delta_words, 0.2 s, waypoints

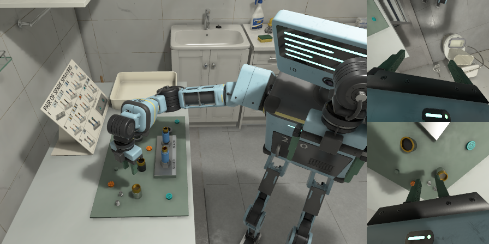R -202 795 681, 1 100 0, 81 -1 -59, 35. L 297 461 405, 0 100 0, 85 0 -52, 110. Base. Camera 912, 0 64 77, 100 0 0

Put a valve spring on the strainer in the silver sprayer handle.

R left 22 down 19 near 40 tipaway 0 L left 1 down 1 B500500500
